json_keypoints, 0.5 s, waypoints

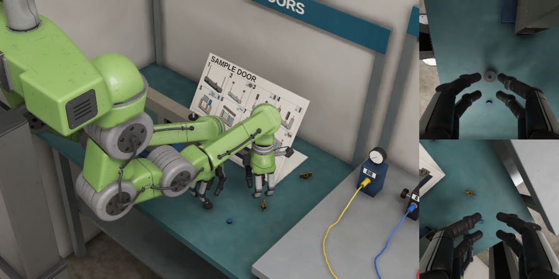R 505 -267 922, -1 1 -100, -55 -83 0, 25, tips 18 -20 147, 18 21 147, -18 21 146, -18 -20 146. L 462 -108 825, -1 1 -100, 100 0 -1, 28, tips 18 22 147, 18 -22 146, -18 -22 146, -18 21 147. Base. Camera -498 -970 2121, 57 51 -64, 67 -74 1
{"right": {"points": [505.5, -267.8, 1041.9, 517.2, -248.3, 921.9, 492.2, -286.1, 921.9], "thumb": [18.5, -20.5, 146.7], "index": [18.4, 20.8, 146.7], "middle": [-18.4, 20.6, 146.4], "ring": [-18.4, -20.3, 146.3]}, "left": {"points": [462.8, -109.5, 945.1, 486.1, -108.4, 825.0, 438.2, -108.2, 825.2], "thumb": [18.4, 22.1, 146.6], "index": [18.4, -21.9, 146.2], "middle": [-18.4, -21.6, 146.2], "ring": [-18.4, 21.4, 146.5]}, "base": [0.0, 0.0, 0.000]}

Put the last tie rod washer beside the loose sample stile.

{"right": {"points": [503.5, -272.9, 1036.0, 515.0, -253.6, 916.0, 491.6, -292.4, 916.0], "thumb": [18.9, -20.6, 146.9], "index": [18.4, 20.8, 146.8], "middle": [-18.4, 20.8, 146.4]}, "left": {"points": [463.8, -110.6, 936.2, 488.1, -110.7, 816.3, 440.2, -110.5, 816.1], "thumb": [18.4, 21.3, 146.5], "index": [18.4, -22.6, 146.3], "middle": [-18.4, -22.4, 146.2], "ring": [-18.4, 20.9, 146.2]}, "base": [0.0, 0.3, 0.000]}
